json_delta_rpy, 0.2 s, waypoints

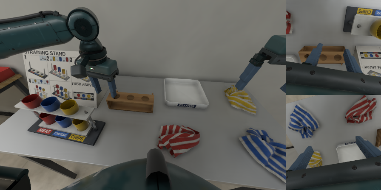R 375 -300 295, 0 0 -100, 0 100 0, 110. L 393 172 219, 0 0 -100, 24 97 0, 55. Base. Head 6 43. Camera 112 8 478, 73 7 -68, 10 -100 0

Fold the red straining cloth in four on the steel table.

{"right": {"position": {"x": 0.1, "y": -0.1, "z": -0.2}}, "left": {"position": {"x": 2.5, "y": -9.8, "z": -3.5}, "rotation": {"roll": -0.1, "pitch": 0.0, "yaw": -8.8}}, "base": {"forward": -0.1, "left": 0.0, "turn_left": 0.0}}
